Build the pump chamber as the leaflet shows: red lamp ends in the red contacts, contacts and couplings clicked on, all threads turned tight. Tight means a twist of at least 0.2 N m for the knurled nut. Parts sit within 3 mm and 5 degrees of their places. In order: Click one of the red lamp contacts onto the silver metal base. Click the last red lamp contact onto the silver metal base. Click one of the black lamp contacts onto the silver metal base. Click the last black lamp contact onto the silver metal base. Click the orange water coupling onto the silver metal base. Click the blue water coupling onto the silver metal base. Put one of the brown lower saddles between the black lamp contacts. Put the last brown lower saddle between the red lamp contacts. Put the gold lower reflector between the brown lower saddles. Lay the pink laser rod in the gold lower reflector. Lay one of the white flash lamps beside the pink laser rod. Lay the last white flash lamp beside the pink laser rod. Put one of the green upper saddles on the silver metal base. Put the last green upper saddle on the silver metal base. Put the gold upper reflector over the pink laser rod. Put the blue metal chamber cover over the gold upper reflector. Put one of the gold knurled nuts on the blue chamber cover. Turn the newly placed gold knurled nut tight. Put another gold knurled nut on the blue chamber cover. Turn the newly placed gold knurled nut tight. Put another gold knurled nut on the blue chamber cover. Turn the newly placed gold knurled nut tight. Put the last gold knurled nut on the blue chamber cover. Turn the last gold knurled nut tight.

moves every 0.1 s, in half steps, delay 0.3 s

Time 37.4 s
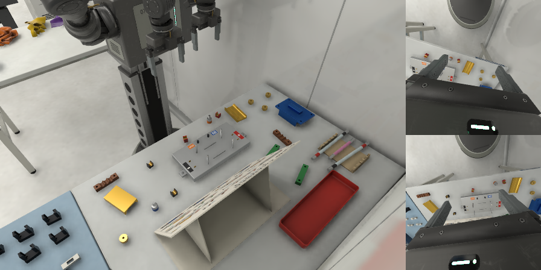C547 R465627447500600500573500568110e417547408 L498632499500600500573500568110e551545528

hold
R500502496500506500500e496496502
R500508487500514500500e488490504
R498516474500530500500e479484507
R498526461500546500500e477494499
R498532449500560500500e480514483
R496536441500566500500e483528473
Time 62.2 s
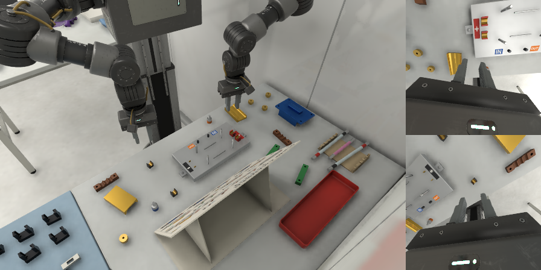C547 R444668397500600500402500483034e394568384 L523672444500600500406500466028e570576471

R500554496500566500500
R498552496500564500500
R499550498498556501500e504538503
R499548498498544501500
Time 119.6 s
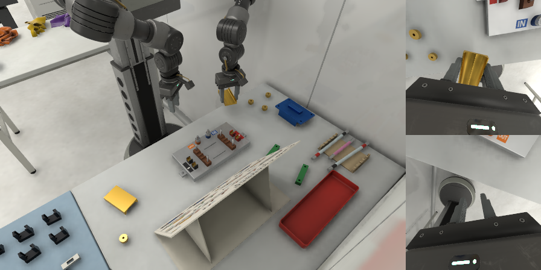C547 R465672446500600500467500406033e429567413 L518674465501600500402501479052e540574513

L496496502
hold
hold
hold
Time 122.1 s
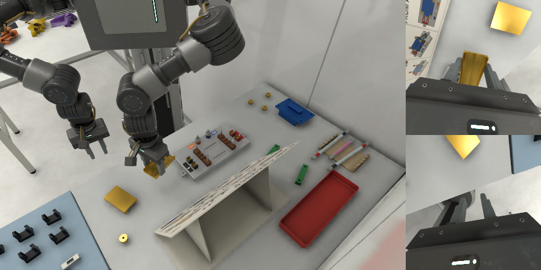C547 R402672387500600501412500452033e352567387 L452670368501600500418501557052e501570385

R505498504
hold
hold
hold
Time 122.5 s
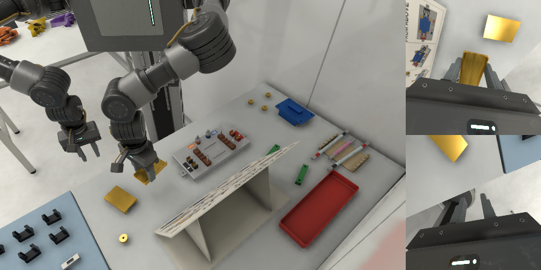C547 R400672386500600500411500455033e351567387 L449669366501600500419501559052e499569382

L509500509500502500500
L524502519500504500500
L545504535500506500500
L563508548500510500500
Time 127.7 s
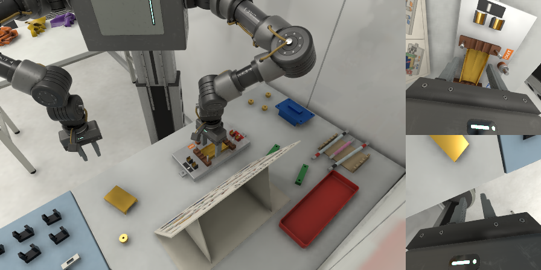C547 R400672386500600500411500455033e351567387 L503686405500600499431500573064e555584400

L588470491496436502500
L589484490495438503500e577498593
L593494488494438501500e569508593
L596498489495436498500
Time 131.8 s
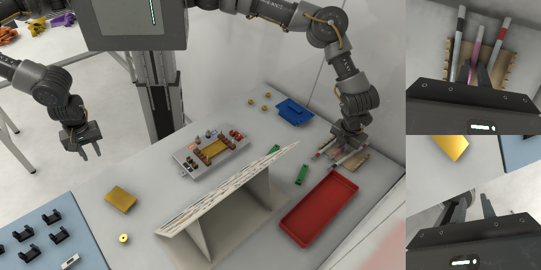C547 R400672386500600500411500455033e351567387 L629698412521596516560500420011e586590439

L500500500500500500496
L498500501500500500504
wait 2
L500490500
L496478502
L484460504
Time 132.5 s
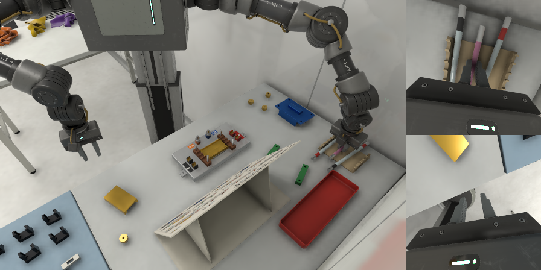C547 R400672386500600500411500455033e351567387 L628698412521596516560500420011e586590439

L470444507
L449434511
L431434515
L419440517
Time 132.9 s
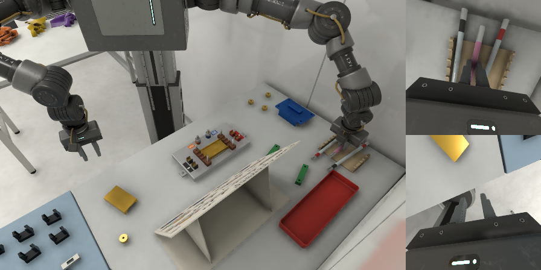C547 R400672386500600500411500455033e351567387 L626692413521596516560500420011e590584444

L413452518
L406472519
L400488520501498502500
L398496521
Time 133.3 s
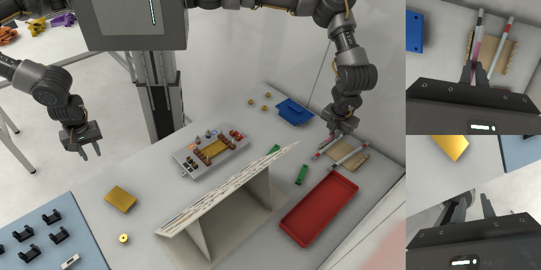C547 R400672386500600500411500455033e351567387 L611678416522596515560499420011e594577455

L397500522e497498481
L394502521e492498468
L394502521e490500458
L395502523
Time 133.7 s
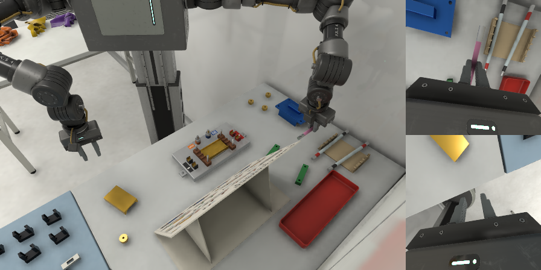C547 R400672386500600500411500455033e351567387 L590675420521596515561499421011e594577455

L398500521
L397502515
L395502507e458500402
L397502493501498502500e443496390
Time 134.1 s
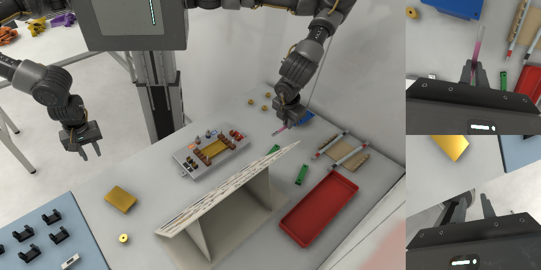C547 R400672386500600500411500455033e351567387 L568675424522596515561499421011e591578446

L399500478e427490382
L398500472e415494384
L400500468e413500397
L400502468e407506408
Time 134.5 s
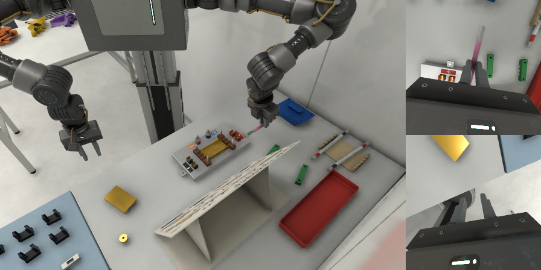C547 R400672386500600500411500455033e351567387 L547676424521597515561499421011e579577423

L403506469e396496412
L405514468e391498421
L410526470
L424536476
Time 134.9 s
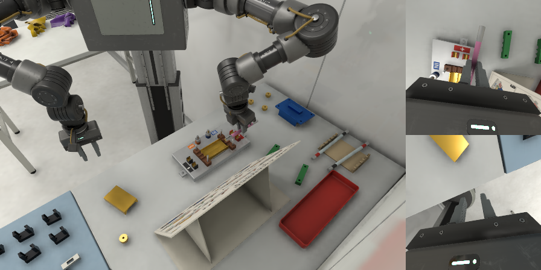C547 R400672386500600500411500455033e351567387 L525676417521597516561500421011e558577401

R500498500 L445542481
L470536491
L489524497
L497510499
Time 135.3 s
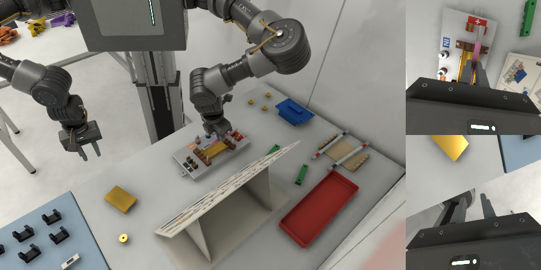C547 R400672386500600500411500455033e351567387 L508682411521596516561500421011e541583392

hold
hold
L500508500500498500500
L500518500
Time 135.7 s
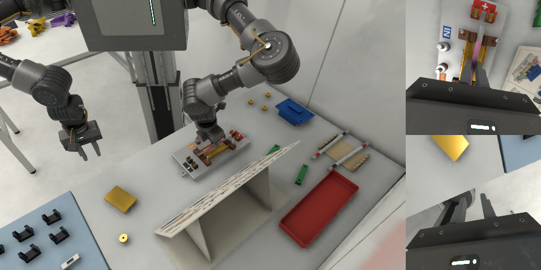C547 R400672386500600500411500455033e351567387 L505687410520597516562500421011e539585391

L503520501
L500516500
hold
L498502501
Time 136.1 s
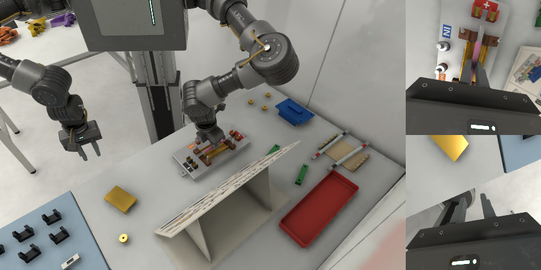C547 R400672386500600500411500455033e351567387 L505689410520597516562500422011e539588392

L500500500
hold
hold
hold
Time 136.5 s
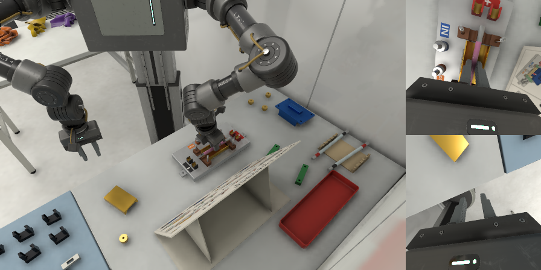C547 R400672386500600500411500455033e351567387 L505691410520597516562500422011e539589392

hold
L502500499
hold
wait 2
L500500500500500500511
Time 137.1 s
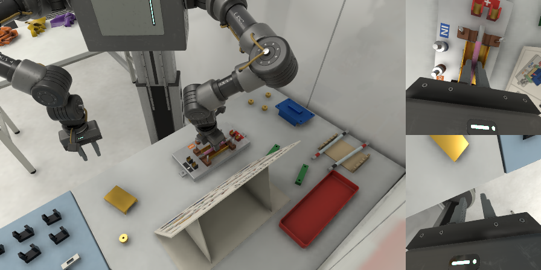C547 R400672386500600500411500455033e351567387 L505691410520597516562500422011e539589392

hold
hold
hold
hold
hold
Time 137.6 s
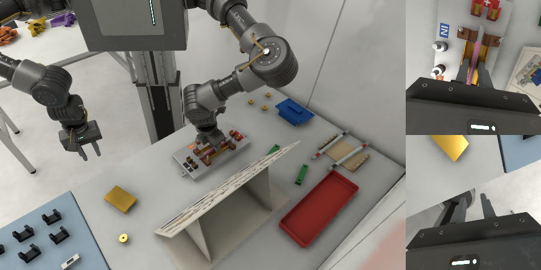C547 R400672386500600500411500455033e351567387 L505691410520597516562500422022e539589392

L503488501
L504476500
L517462498499500503500
L537452497
L562448493497502504500e574444534
L581454492496502505508e587444550
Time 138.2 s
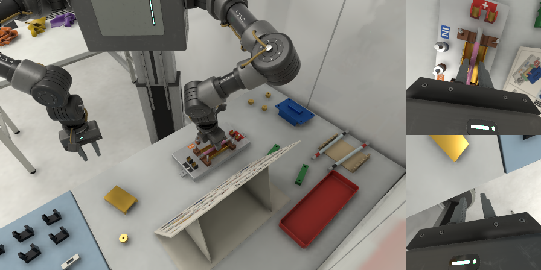C547 R400672386500600500411500455033e351567387 L507686410520597516562500422022e542585392

L596468489496502505500
L603480489497502504500
L606490488497502504500
L608498487496502505500
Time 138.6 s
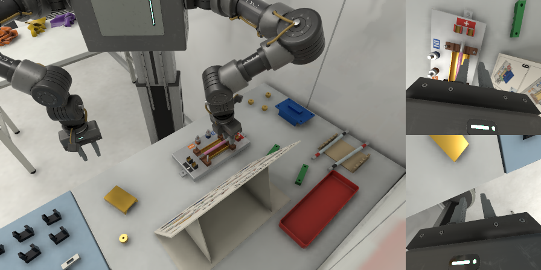C547 R400672386500600500411500455033e351567387 L523677408517598513561500421030e560574403

L608500487496502505500
L604500487496504505500
L602500488496504505500
R500500500 L604500489496502505500
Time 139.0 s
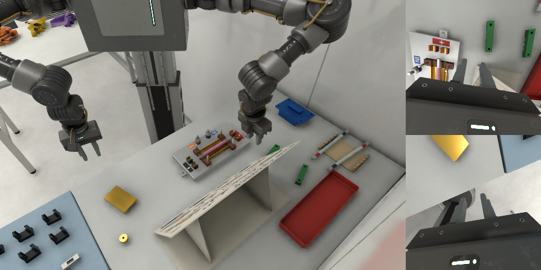C547 R400672386500600500411500455033e351567387 L546676405513599510560500420030e579572423

L607500489496502505500
L608500491496502505500
L609500493495502503500
L609500493495502503500
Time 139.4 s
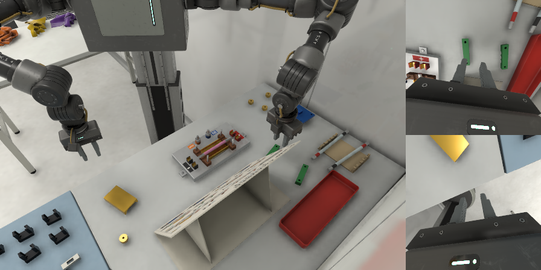C547 R400672386500600500411500455033e351567387 L569676403509599507558501419030e589573440

L605500495497502504500
L604502496497502504500
L601504495496504505500
L601510495496504505500
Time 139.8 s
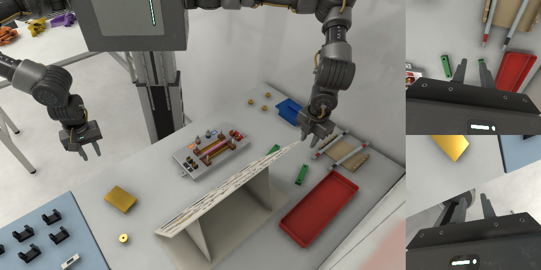C547 R400672386500600500411500455033e351567387 L592676401505600505557501418030e592574449

L597524495495502503500
L589540494496502502500
L574552495497502504500
L554554495
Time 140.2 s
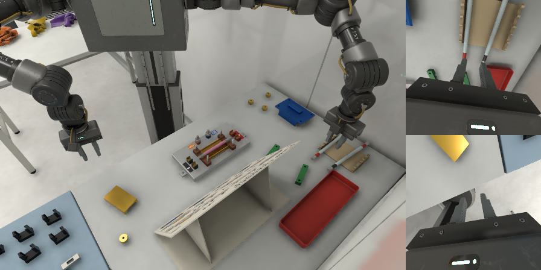C547 R400672386500600500411500455033e351567387 L614679400502600501556500417030e591577447

L530542498
L511524499
L501510502
L498504501
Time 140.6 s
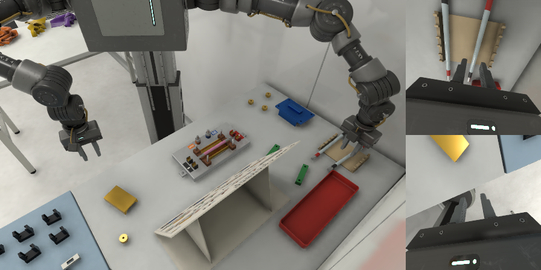C547 R400672386500600500411500455033e351567387 L626689400500600500555501416030e586586437

hold
L498500496
L499500498
L496506497
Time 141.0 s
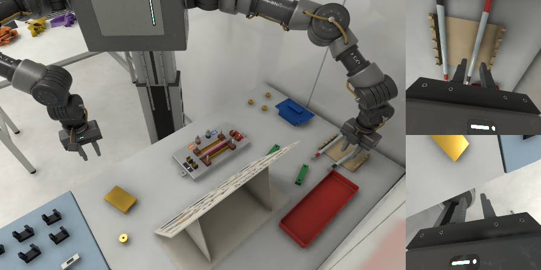C547 R400672386500600500411500455033e351567387 L626690400500600500555500416030e586587437

L495514498
L494526497
L495536496
L498530496
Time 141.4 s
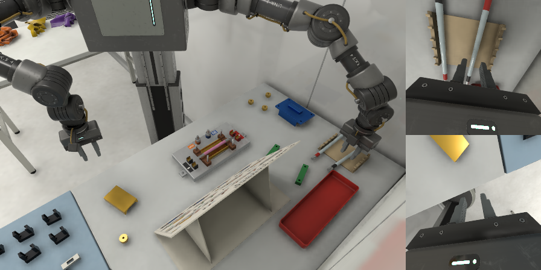C547 R400672386500600500411500455033e351567387 L626692399500600500555500416030e585588436

L500518500498500501478
L500508500
hold
hold
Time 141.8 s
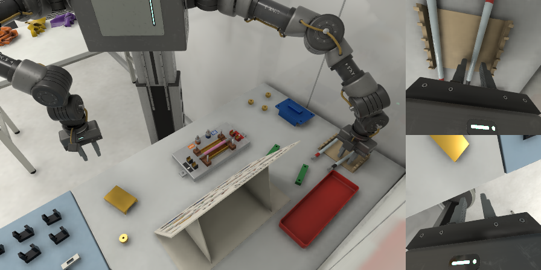C547 R400672386500600500411500455033e351567387 L625698399500600500555500416030e583593434

L500500500
hold
hold
L500500500500500500496
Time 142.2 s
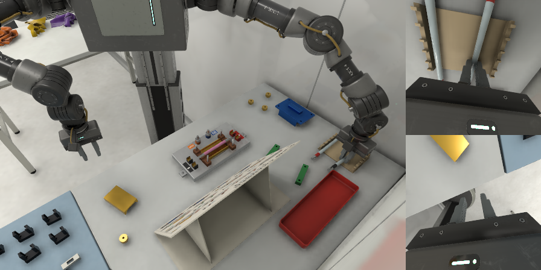C547 R400672386500600500411500455033e351567387 L625698399500600500555500416011e583594434

L500500500500500500504
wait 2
L498490501
L496476500
L483456502502500499500
L467440506503500501500
L446430510504500503500
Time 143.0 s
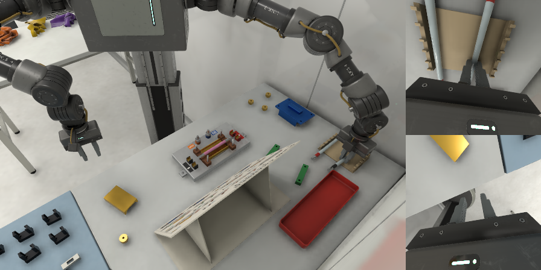C547 R400672386500600500411500455033e351567387 L625697399500600500555500416011e584591435

L428428513505498504500
L415436515505498504500
L411452515505498504500
L400472516505498504500
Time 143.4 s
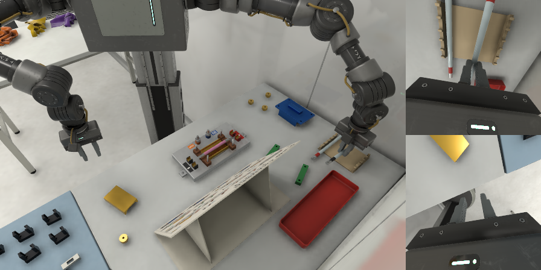C547 R400672386500600500411500455033e351567387 L617684400499600501555501417011e590579445

L392488518506498503500
L390496519506498503500
L390500519505496504500
L390500519505496504500
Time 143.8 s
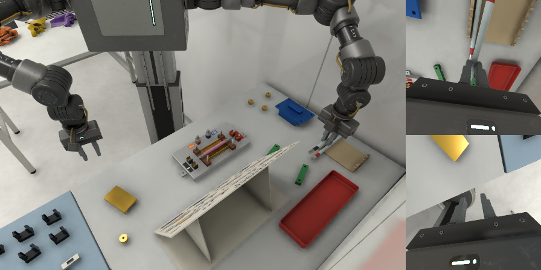C547 R400672386500600500411500455033e351567387 L597675403497600504556505417011e593576453

L388500518505498506500
L389500517505498506500
L388502515505498504500e487500457
L389502508506498503500e480502445
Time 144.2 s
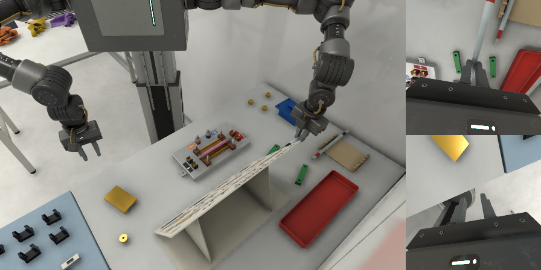C547 R400672386500600500411500455033e351567387 L574675407495600507558508419011e593577452

L387500500505498504500e474506432
L391500494505498504500e468504426
L392498488505498504500
L391498485505498504500
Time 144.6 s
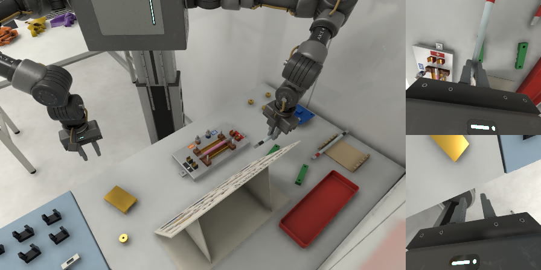C547 R400672386500600500411500455033e351567387 L550675409493599510559513420011e589578440

L389500486505498504500
L391498485505498504500
L393500486505498504500
L408508487504498503500e438514433
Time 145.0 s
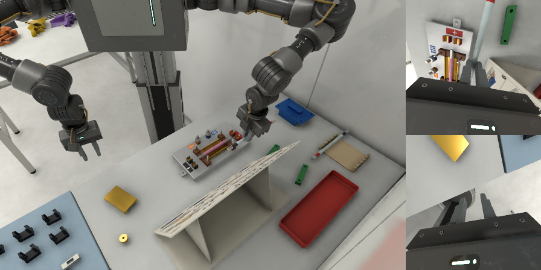C547 R400672386500600500411500455033e351567387 L527675406490599513560516421011e579580423

L430520491504498503500e446516449
L457534495
L483540498
L497534499
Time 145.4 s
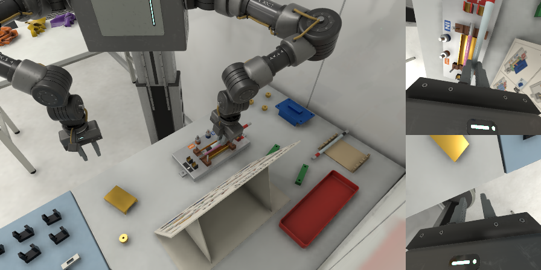C547 R400672386500600500411500455033e351567387 L506676403488598516560520423011e565583408

L500524500
L501512502
hold
L500500500
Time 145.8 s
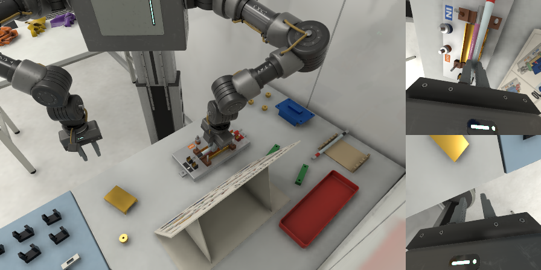C547 R400672386500600500411500455033e351567387 L502684402487598516561521423011e563588406

hold
hold
L500506500
L500512500
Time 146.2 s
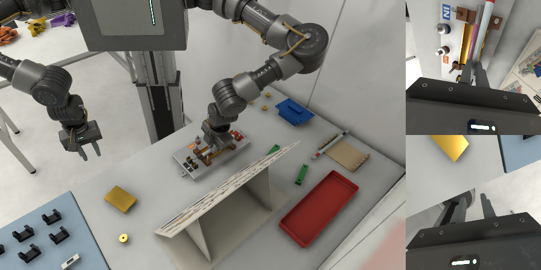C547 R400672386500600500411500455033e351567387 L502685402487598516560521423011e563588407

L500518500498500501500
L500520500
L501516502
L500512500
hold
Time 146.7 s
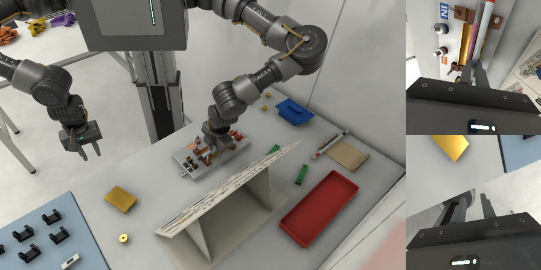C547 R400672386500600500411500455033e351567387 L502688402487598516560521423011e563591407

hold
hold
L500500500500500500510
L500500500500498500506
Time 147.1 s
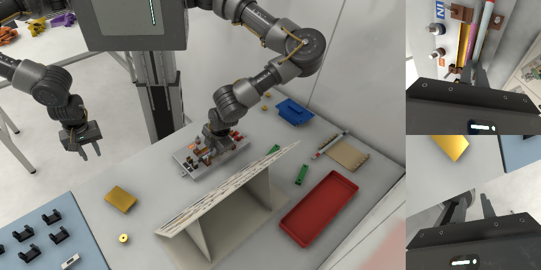C547 R400672386500600500411500455033e351567387 L502690402486598516560521423011e562592407

hold
hold
hold
hold
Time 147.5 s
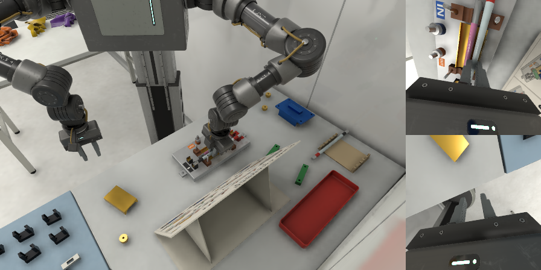C547 R400672386500600500411500455033e351567387 L502690402486598516561521423018e562592407

hold
L500490500
L503478501497502499500
L508466507492502493500
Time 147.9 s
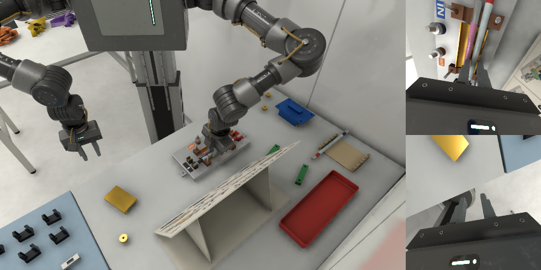C547 R400672386500600500411500455033e351567387 L502690402486598516561521423017e562592407

L515458517485500488500
L519468519480500483500
L521486518482500482483
L513502511487500489500
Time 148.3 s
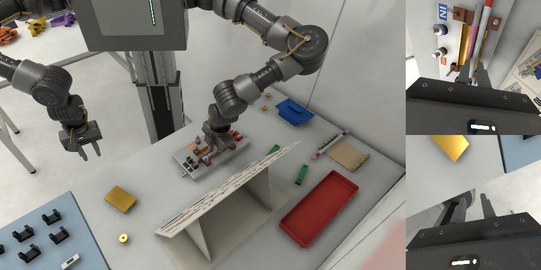C547 R400672386500600500411500455033e351567387 L504684403490599512561516422017e564588407

L505510506495500494500
hold
hold
L500500500
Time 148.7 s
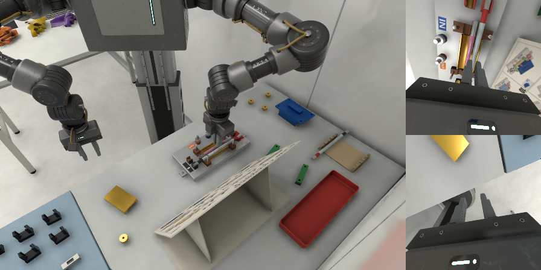C547 R400672386500600500411500455033e351567387 L507682407499600500562500422000e562588406

Le499496498
hold
hold
hold
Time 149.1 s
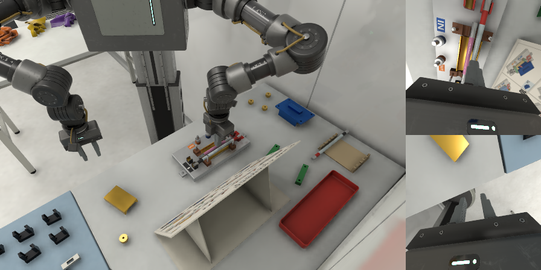C547 R400672386500600500411500455033e351567387 L507683407500600500562500421000e562588406

hold
L500508500
L500514500
L500520500
L500522500
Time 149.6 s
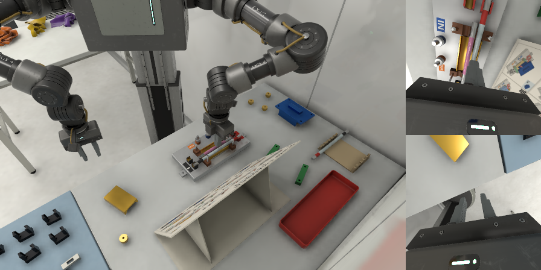C547 R400672386500600500411500455033e351567387 L507683407500600500562500421000e562588406

L501520502
L500516500
L498512501
L498506501
